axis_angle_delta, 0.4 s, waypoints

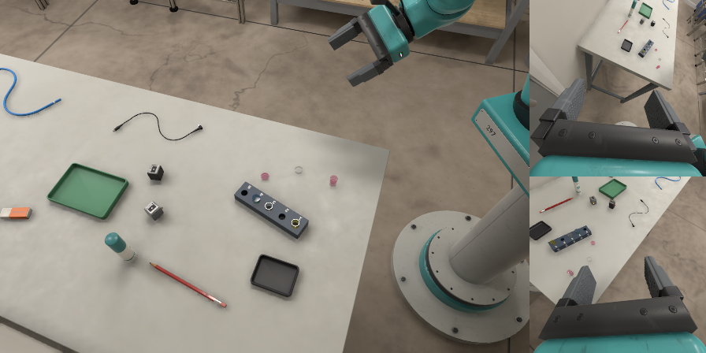R 554 -227 1056, 86 -4 -50, 12 -95 28, 77. L 428 322 1135, 77 -37 -52, -36 -92 13, 94. Camera 808 281 1521, -8 -53 -84, -97 23 -5

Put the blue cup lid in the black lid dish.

right position: 8.6 6.5 -2.9; rotation: 0.06 0.62 -0.78 17.1; gripper: 6.0
left position: 0.0 0.0 0.0
